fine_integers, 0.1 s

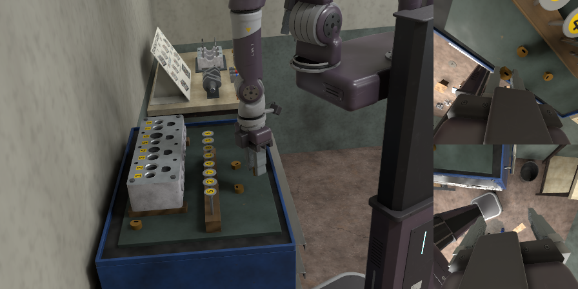R 394 12 282, 5 26 -96, 98 -20 0, 94. L 25 404 90, -2 -3 -100, 100 5 -2, 26. Base. Camera -854 950 736, 78 -39 -48, -48 -87 -8
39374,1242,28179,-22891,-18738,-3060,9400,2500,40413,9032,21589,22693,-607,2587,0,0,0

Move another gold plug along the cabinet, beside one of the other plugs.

39331,1249,28186,-22899,-18739,-3059,9400,-629,41995,5705,21663,22795,-654,0,-3,1,1
